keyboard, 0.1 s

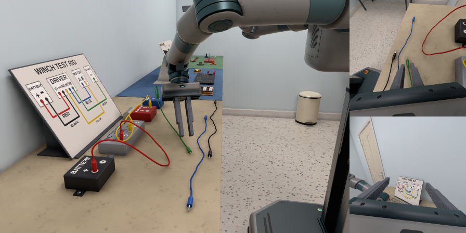R 79 -79 1256, -87 7 -50, -46 25 85, 128. L 36 335 823, 12 82 -56, -98 -1 -21, 21. Camera 1187, 0 32 95, 100 0 0

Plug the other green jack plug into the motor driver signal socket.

L> d1 f5 s4
